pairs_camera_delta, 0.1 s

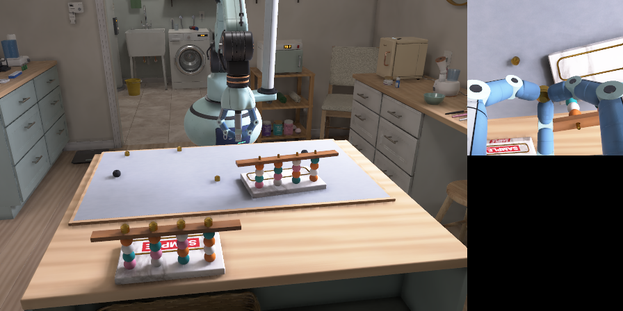R 13 -46 1116, 1 93 38, 87 18 -47, 10, tips 0 -15 132, 10 6 132, -10 7 132. Base. Camera 516, -1 -92 -38

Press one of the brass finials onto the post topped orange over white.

position x=+25 y=+4 z=-39 rotation rx=-0.1 ry=-5.3 rz=-2.2 grip=-10 thumb thumb_x=+0 thumb_y=+13 thumb_z=-9 index index_x=-17 index_y=-10 index_z=-15 middle middle_x=+17 middle_y=-10 middle_z=-15 | base forward=+0 left=+0 turn_left=+0.0
